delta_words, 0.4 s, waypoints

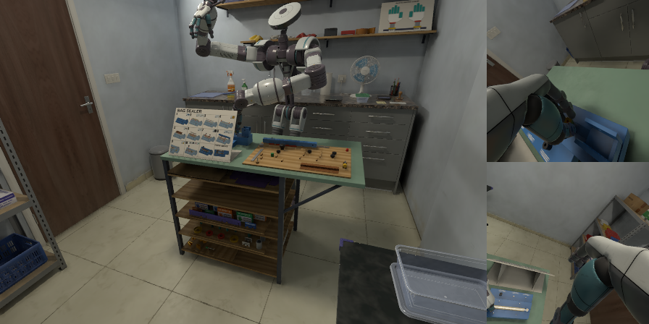R -243 -100 1715, 0 100 0, -63 0 -78, 119, tips 21 -14 152, 30 130 154, 6 130 155. L -66 482 1601, 0 100 0, 53 0 -85, 9, tips 22 -44 153, 34 -72 155, 8 -74 154. Base. Camera 1395, -2 41 91, 100 4 0

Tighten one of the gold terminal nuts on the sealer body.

R left 1 down 1t500500500 L left 1 up 3 away 2 ccw 19 open 1t500501500i500499500m500499500 B500500500
